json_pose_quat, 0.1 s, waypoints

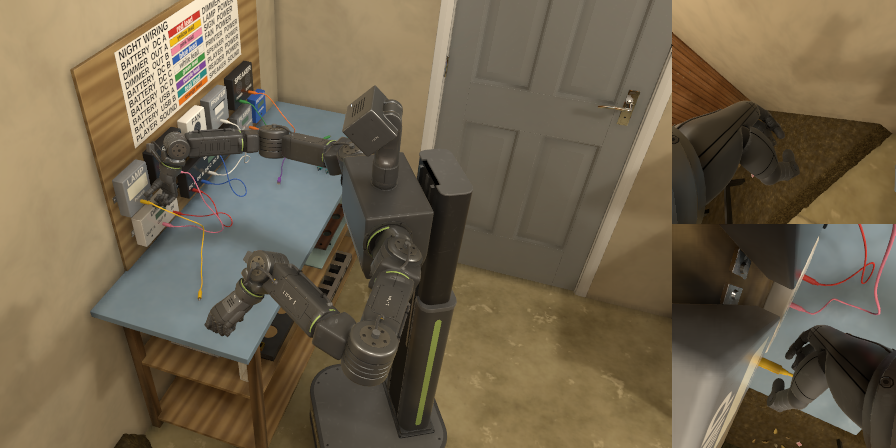R 675 -347 989, 70 55 -46, -29 -37 -88, 19, tips 13 17 90, 14 62 92, 5 36 63, -8 34 55, -18 33 50. L 472 240 1062, 5 -13 -99, -94 -35 0, 10, tips 14 -23 90, 15 -55 92, 5 -36 63, -8 -34 56, -18 -33 50. Base. Camera 429 1169 2120, -17 -75 -64, -98 19 3
{"right": {"position": [0.675, -0.347, 0.989], "rotation": [0.455, -0.789, 0.327, -0.252], "gripper": 0.019, "thumb": [0.013, 0.017, 0.090], "index": [0.014, 0.062, 0.092], "middle": [0.005, 0.036, 0.063], "ring": [-0.008, 0.034, 0.055], "little": [-0.018, 0.033, 0.050]}, "left": {"position": [0.472, 0.240, 1.062], "rotation": [0.040, 0.818, -0.571, 0.056], "gripper": 0.010, "thumb": [0.014, -0.023, 0.090], "index": [0.015, -0.055, 0.092], "middle": [0.005, -0.036, 0.063], "ring": [-0.008, -0.034, 0.056], "little": [-0.018, -0.033, 0.050]}, "base": [0.000, 0.000, 0.000]}

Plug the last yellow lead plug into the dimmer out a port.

{"right": {"position": [0.654, -0.353, 0.989], "rotation": [0.456, -0.790, 0.324, -0.250], "gripper": 0.017, "thumb": [0.014, 0.019, 0.090], "index": [0.014, 0.059, 0.092], "middle": [0.005, 0.036, 0.062], "ring": [-0.008, 0.033, 0.056]}, "left": {"thumb": [0.015, -0.023, 0.090], "middle": [0.005, -0.036, 0.062], "little": [-0.017, -0.033, 0.050]}, "base": [0.000, 0.001, 0.000]}
